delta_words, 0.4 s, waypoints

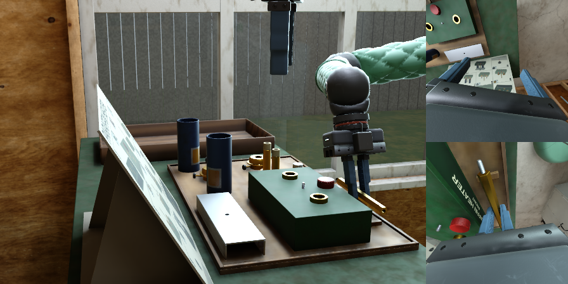R 283 334 913, 7 94 -34, 97 2 25, 15. L 90 55 650, 0 100 0, -20 0 -98, 110. Camera 388, 0 24 97, 100 1 0

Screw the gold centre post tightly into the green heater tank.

R left 7 up 59 away 3 tipaway 14 ccw 14 tipleft 17 close 9 L right 0 tipaway 0
